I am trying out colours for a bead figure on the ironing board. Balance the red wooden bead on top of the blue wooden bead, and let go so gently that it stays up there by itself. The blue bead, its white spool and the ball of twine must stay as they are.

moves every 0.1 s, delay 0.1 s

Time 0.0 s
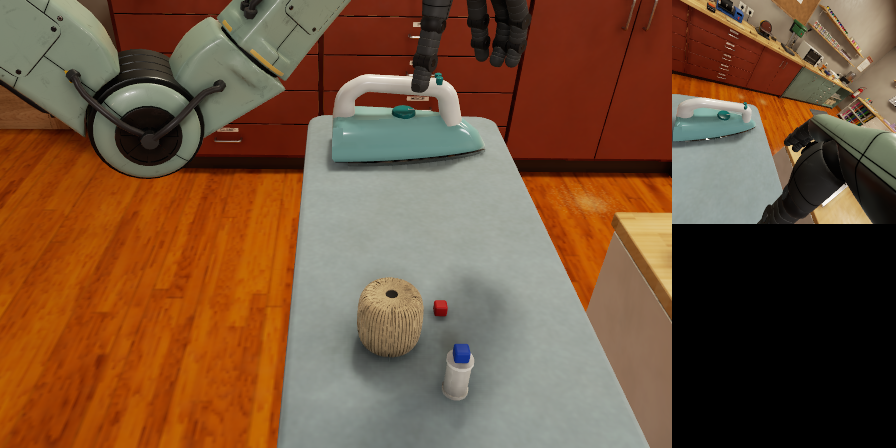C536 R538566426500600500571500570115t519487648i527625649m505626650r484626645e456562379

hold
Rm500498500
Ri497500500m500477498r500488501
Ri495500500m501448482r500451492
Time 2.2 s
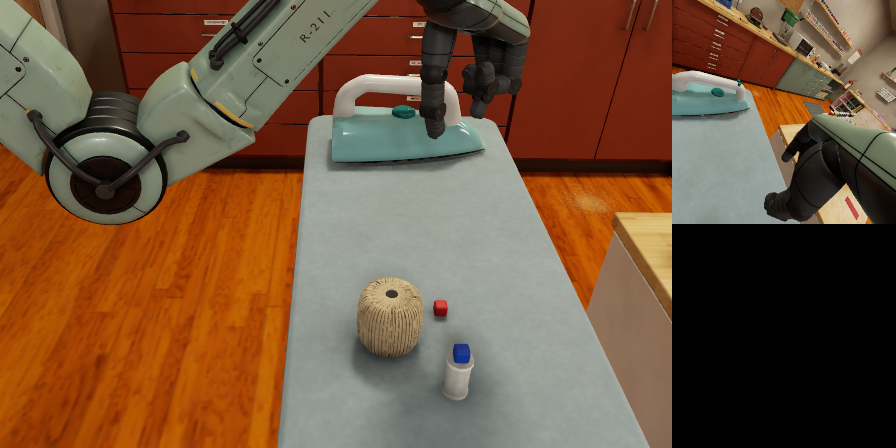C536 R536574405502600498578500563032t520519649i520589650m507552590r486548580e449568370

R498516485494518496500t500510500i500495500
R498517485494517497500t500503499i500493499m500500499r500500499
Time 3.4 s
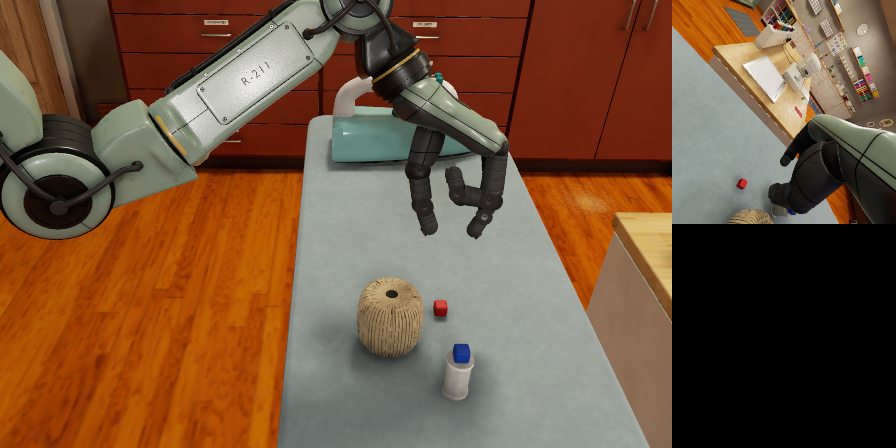C536 R535600388496595468599500489017t519530649i520582650m508552589r487548580e433576374

R500524496
R499523496
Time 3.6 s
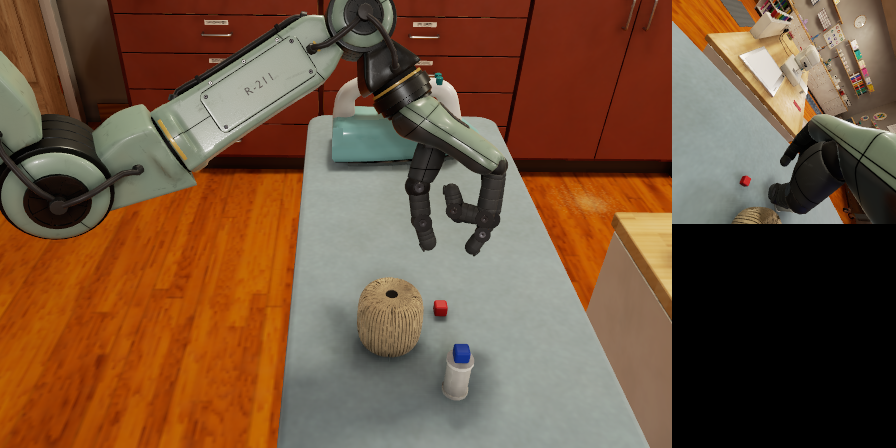C536 R535605387495594466599500486018t519530649i520582650m508552589r487548580e432577375

R499522497500500500500
R500521498
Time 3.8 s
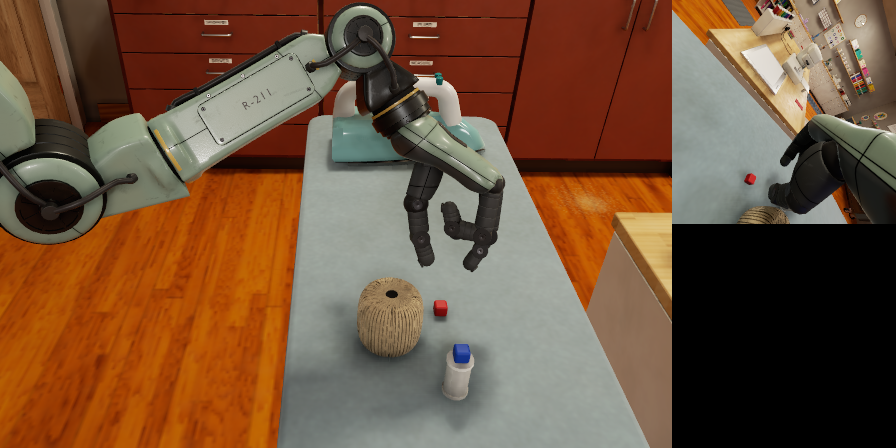C536 R535610386495594466599500486018t519530649i520582650m508552589r487548580e431577374

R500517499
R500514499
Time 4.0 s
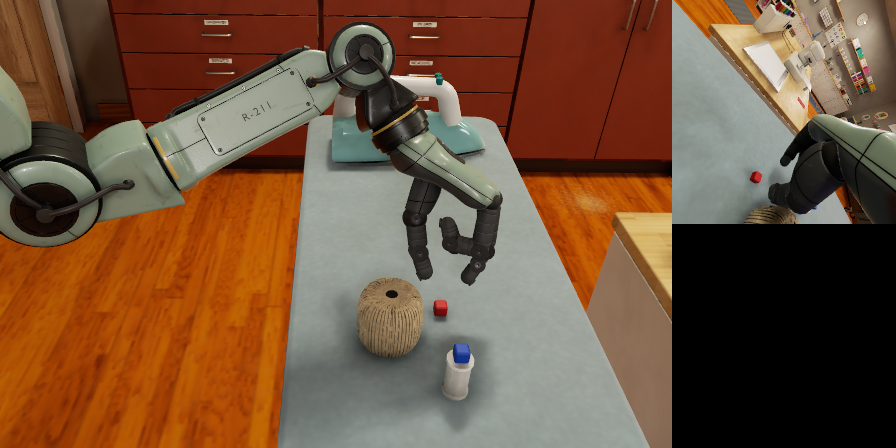C536 R535615386495594466599500485018t519530649i520582650m508552589r487548580e430578373

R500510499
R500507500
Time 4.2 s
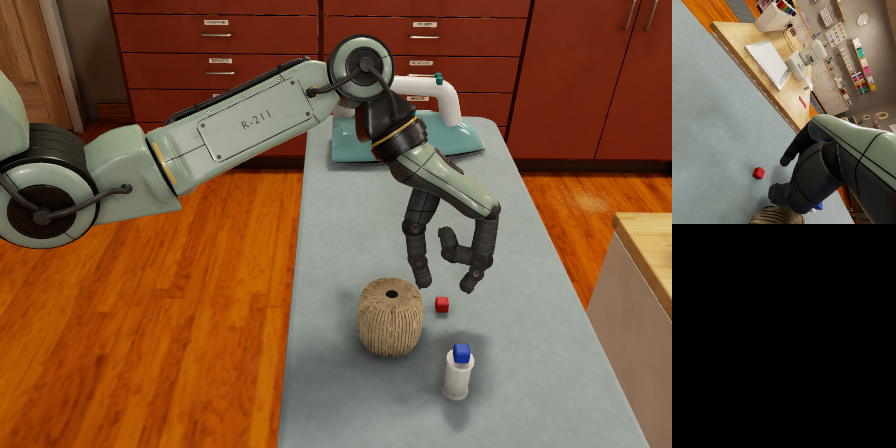C536 R535618386495594466599500486018t519530649i520582650m508552589r487548580e429578373

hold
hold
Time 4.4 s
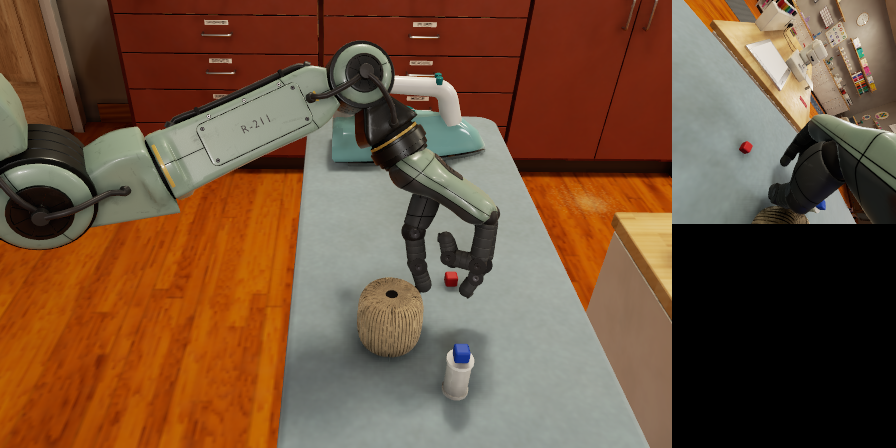C536 R535619386495594466599500485018t519530649i520582650m508552589r487548580e429578373

R500500502
R503500510500497500500
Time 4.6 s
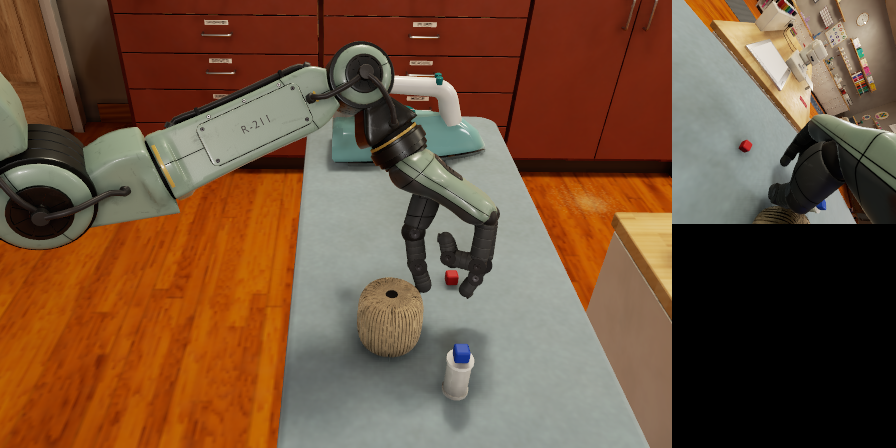C536 R535619386495594466599500486018t519530649i520582650m508552589r487548580e429578373

R507500520500494500500
R510500526500493500500
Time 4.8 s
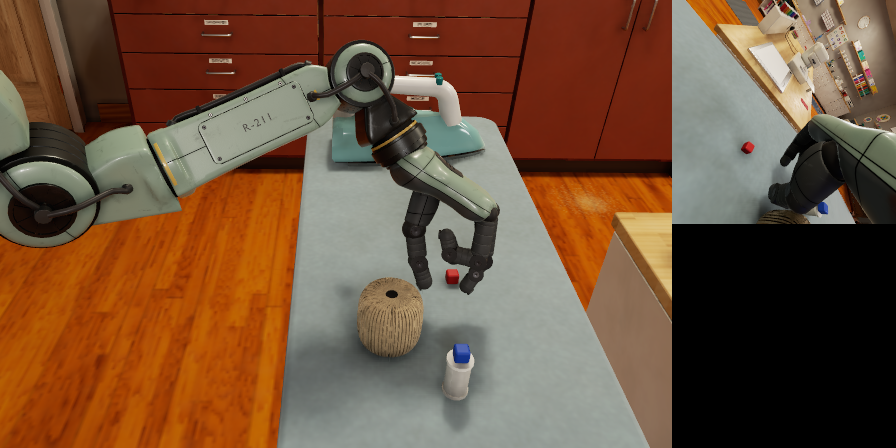C536 R536619389496594466599500489018t519530649i520582650m508552589r487548580e429578373

R510501527500493500500
R508501523500494500500
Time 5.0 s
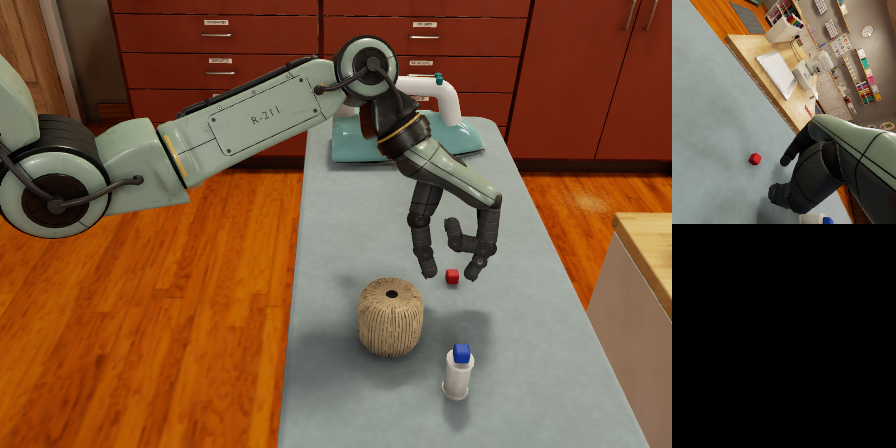C536 R538619395497594466600500494018t519530649i520582650m508552589r487548580e431577375

R505500516500495499500
R502500507
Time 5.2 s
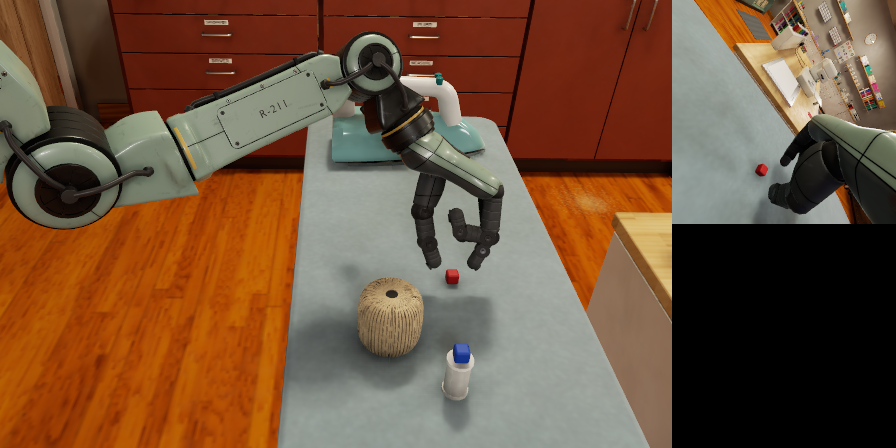C536 R540619399499594465600500498018t519530649i520582650m508552589r487548580e433576377

R500500502
R500500500501500500500
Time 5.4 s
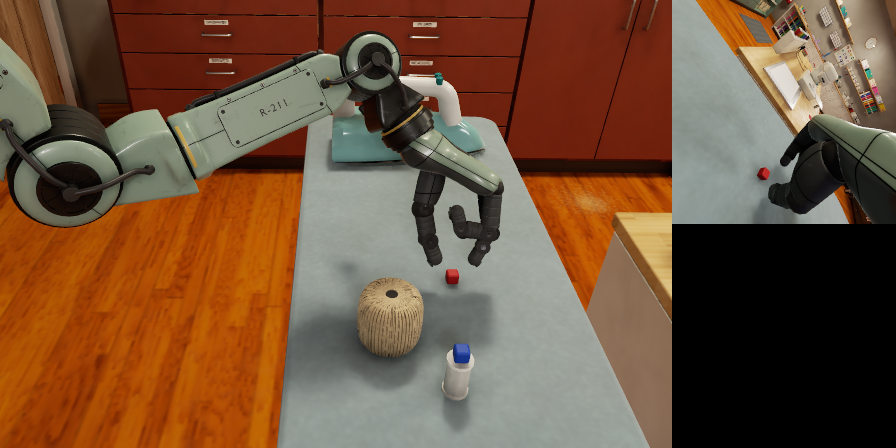C536 R540619400500594465600500500018t519530649i520582650m508552589r487548580e434575378

R500500500
R500501500t500502500i500499500
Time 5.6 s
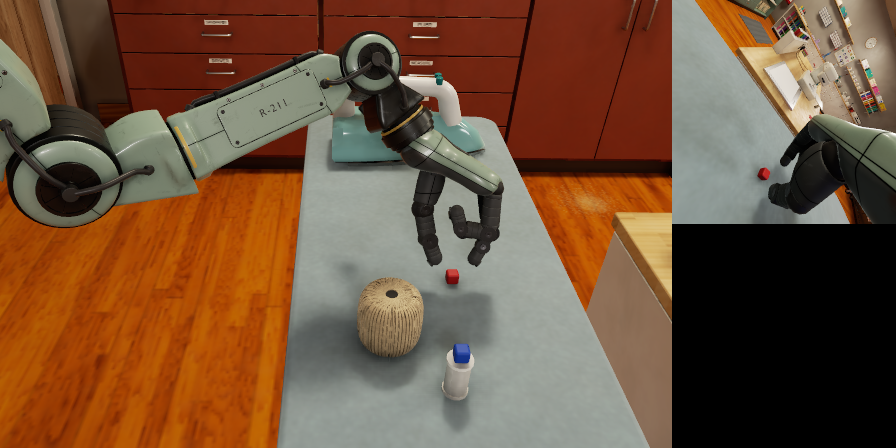C536 R540619400500594466600500500018t519530649i520582650m508552589r487548580e434575378

R501504501
R501508502i500499500
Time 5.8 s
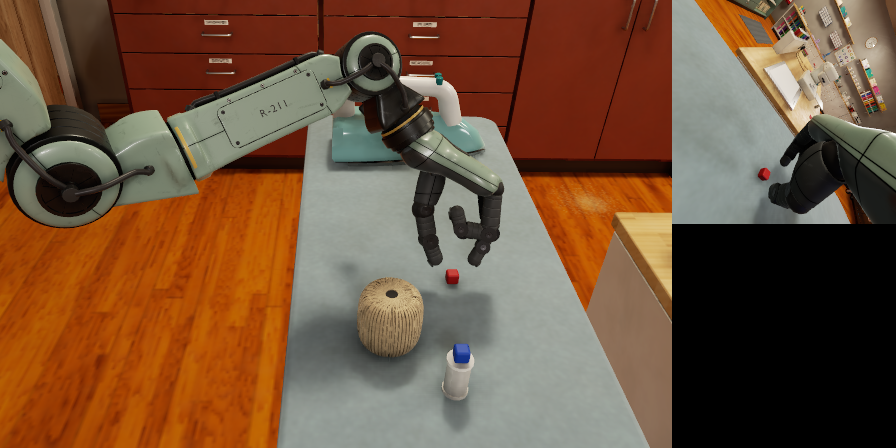C536 R540620400500594466600500500017t519531649i520581650m508552589r487548580e434575378

R501511502
R500513502
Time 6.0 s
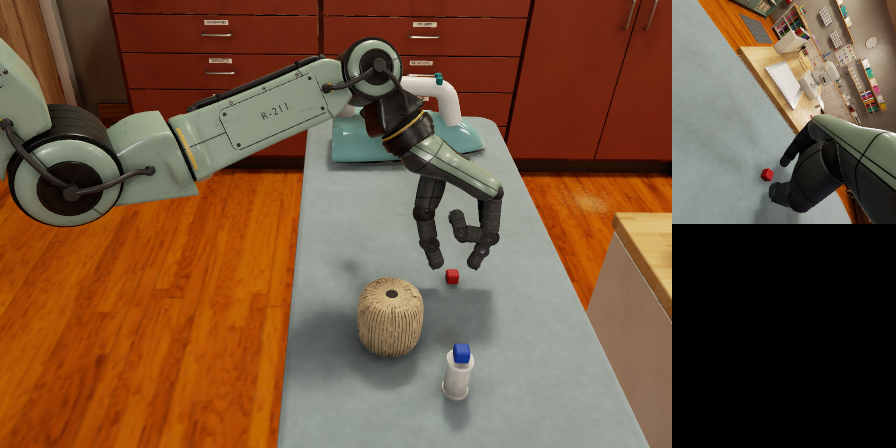C536 R541622401500594466600500500015t519532649i520581650m508552589r487548580e434575378

R500511501
R500509500
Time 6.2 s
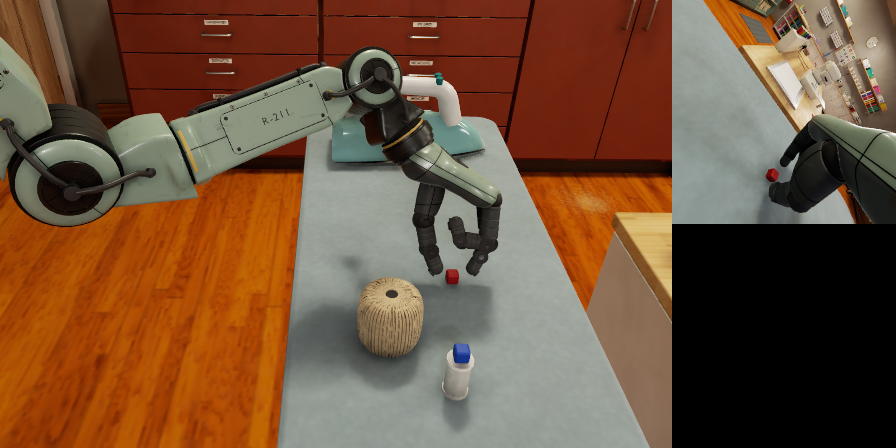C536 R541625401500594466600500500015t520532649i520581650m508552589r487548580e434575378

R500506500
R500503500
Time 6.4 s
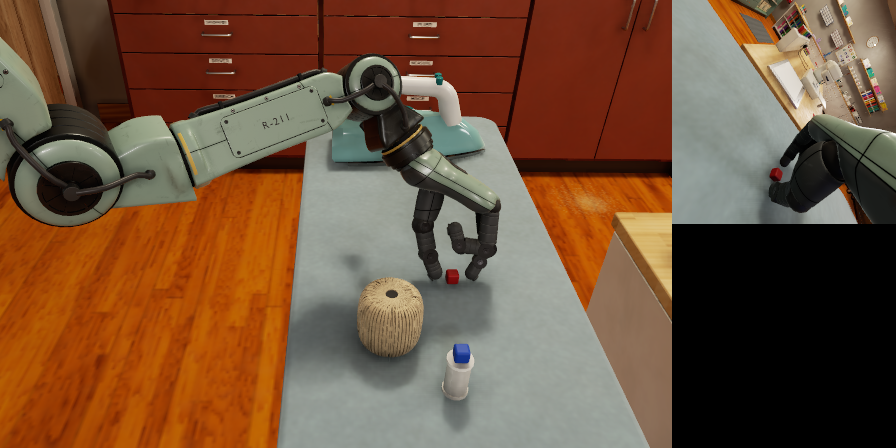C536 R541626401500594466600500500015t520532649i520581650m508552589r487548580e434575378

R500502500
hold
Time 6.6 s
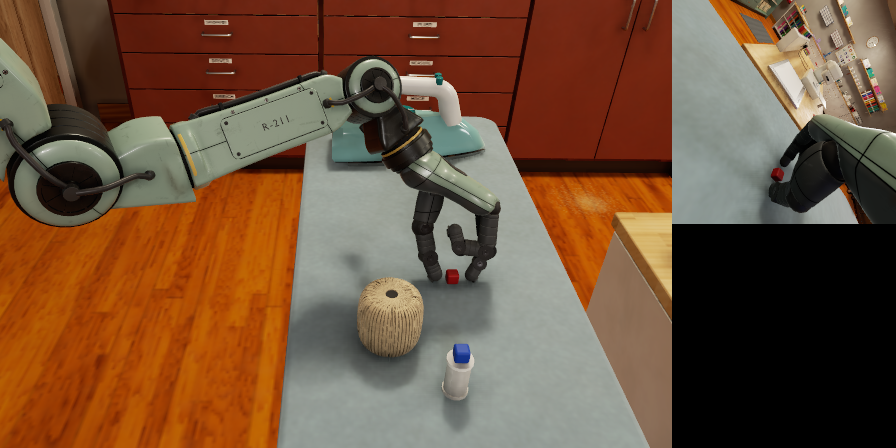C536 R541627401500594466600500500015t520532649i520581650m508552589r487548580e434575378

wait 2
Rt500504500i501495500
Rt500506500i501494500
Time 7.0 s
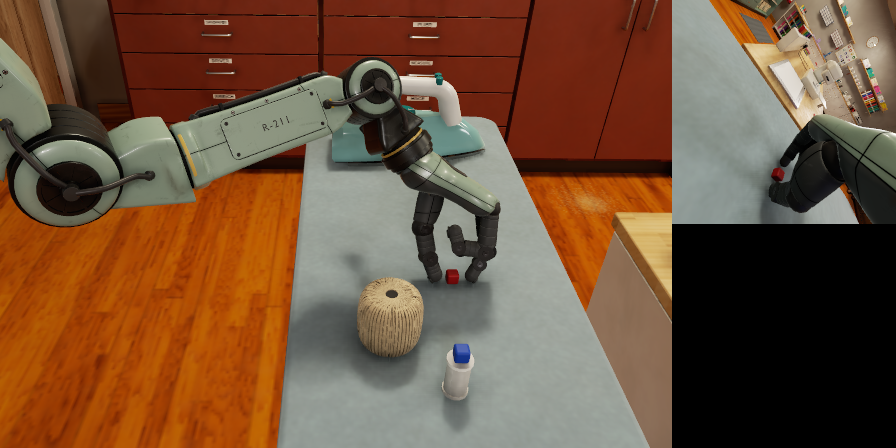C536 R541627401500594466600500500015t519532649i520581650m508552589r487548580e434575378

Ri501494500
Rt500505500i500494500
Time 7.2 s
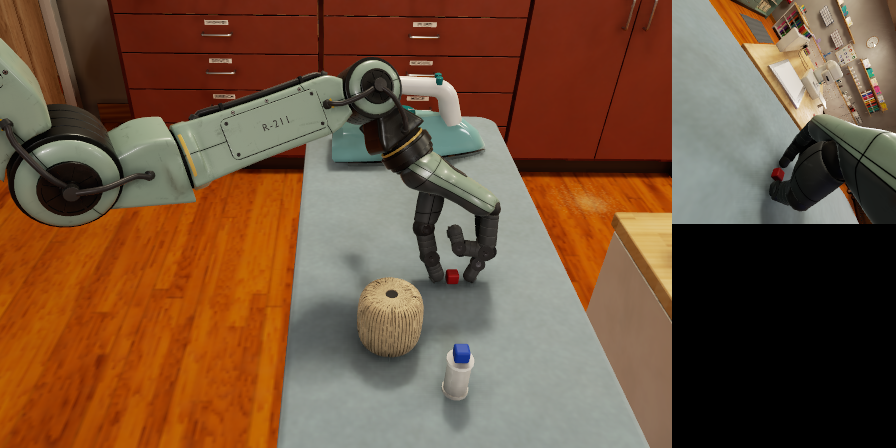C536 R541627401500594466600500500010t520535649i521577650m508552589r487548580e434575378

Rt500505500i500494500
Rt500505500i501494500
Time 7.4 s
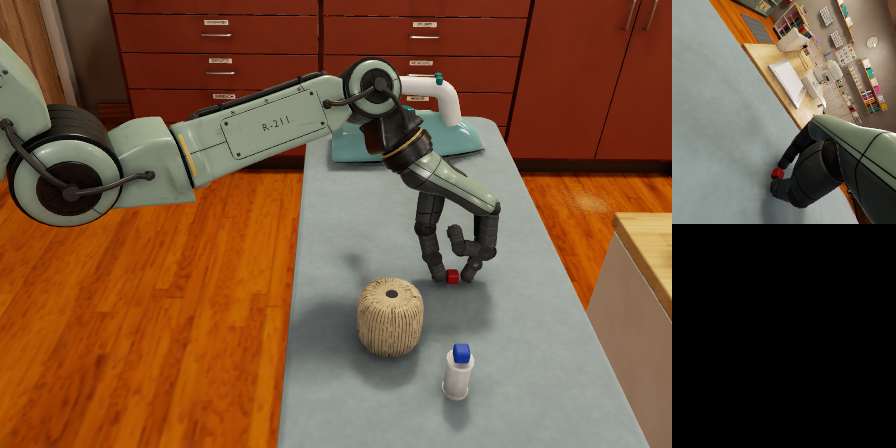C536 R541627401500594466600500500006t520538649i521574651m508552589r487548580e434575378

Rt500502499i501497499
Rt500505498i501494498m500500499r500500498
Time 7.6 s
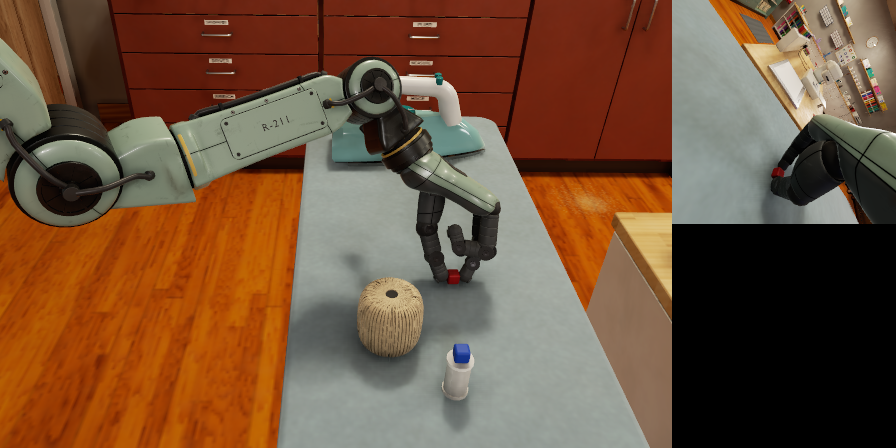C536 R541627401500594466600500500003t520540649i521572651m508552589r487548580e434575378

Rt501507497i501492497m500500496r500500496
hold
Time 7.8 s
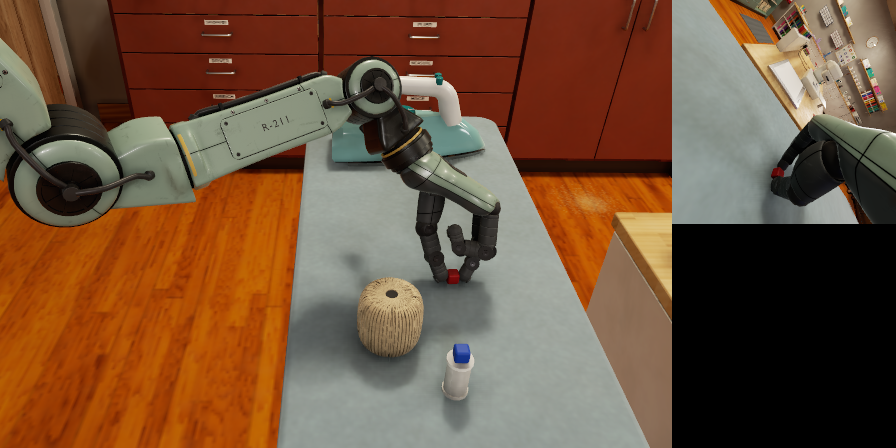C536 R541627401500594466600500500003t520540649i522571651m508552589r487548579e434575378

R500496500m500500496r500500496
R500490499t501506499i501494499m500500496r500500497
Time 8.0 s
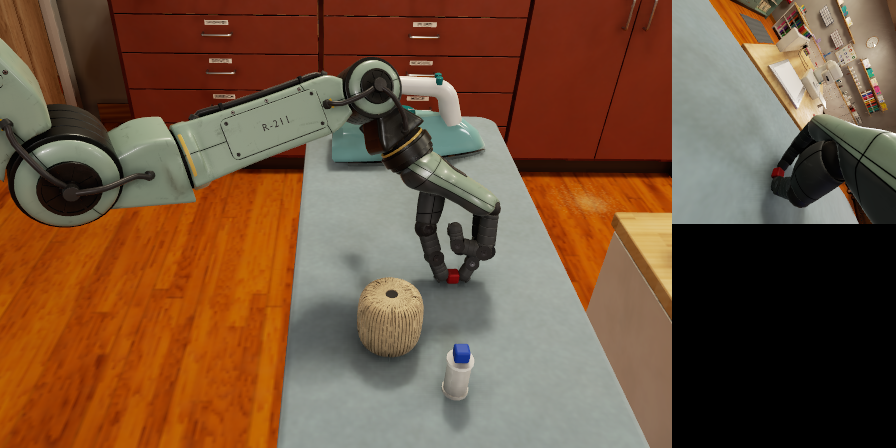C536 R541627401500594466600500500002t520540648i521571650m508552586r487548576e434575378

R499481495t500504499i500496499r500501497
R498473488500501500500t500505499m500500497
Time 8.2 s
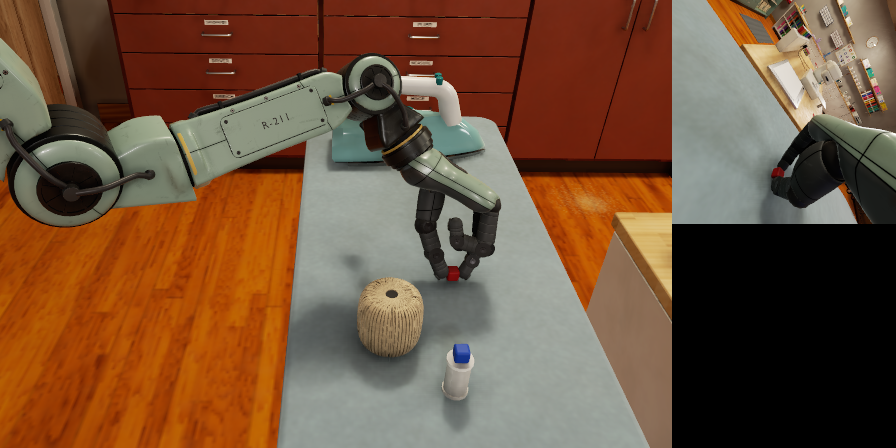C536 R541625401500594466600500500002t520540648i521571650m508552584r487548574e434575378

R497470479m500500499r500501499
R496471469
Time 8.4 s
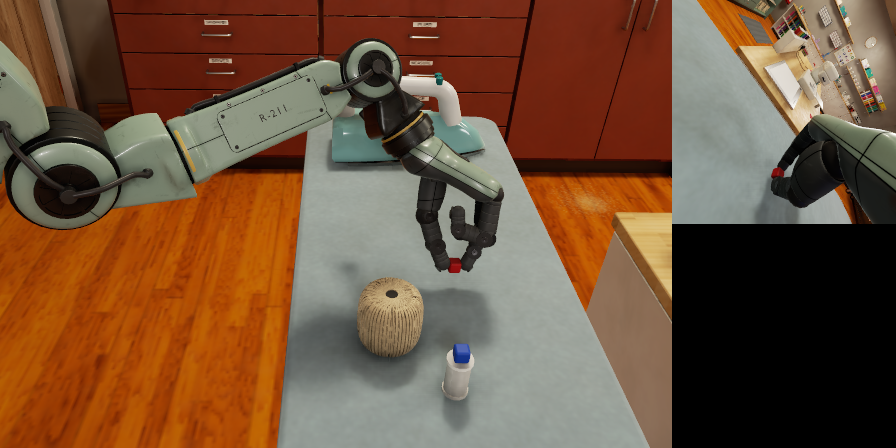C536 R540619399500594466600500499003t520540649i521571651m508553582r486549573e433576377

R495475462500502501500i501495499
R495480458t501506499m500500499
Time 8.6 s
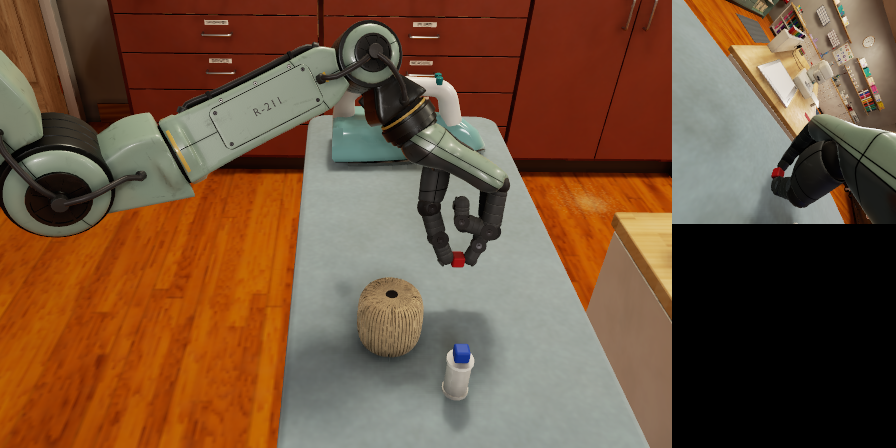C536 R539613392500594466600499499003t519540649i521571650m508553582r486549572e432577375

R495486456t501507499i501493498r500501499
R494490455499501500500t501507498m500501498r500501498
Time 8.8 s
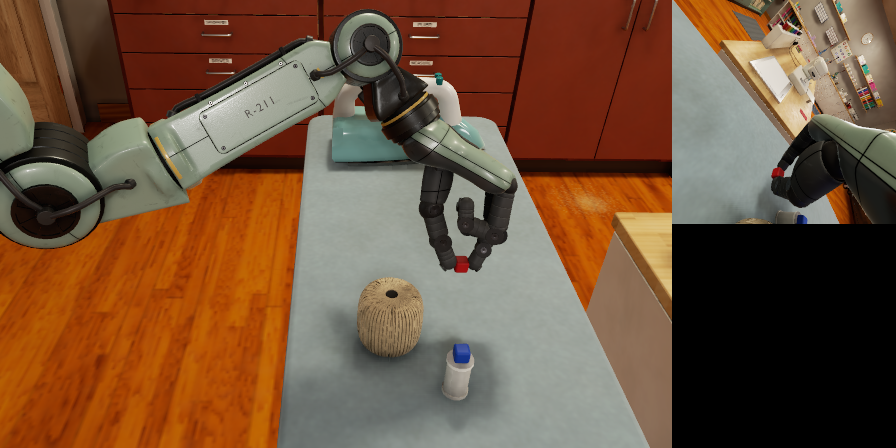C536 R538608383499594467600500497002t519540649i521571651m508553582r486549572e431578371

R495493458499502500500m500501498
R495498462m500500498r500500498
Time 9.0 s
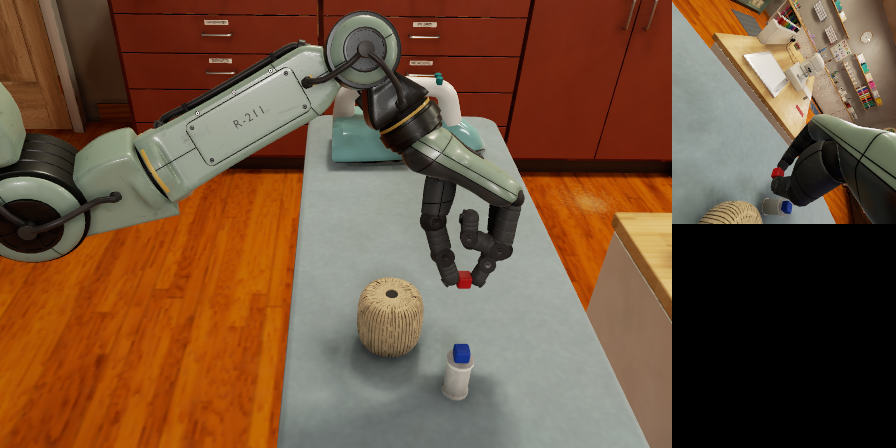C536 R537606373499594466600500497002t519540649i521571651m508553581r486550571e429579368

R496501469m500500498
R497504475
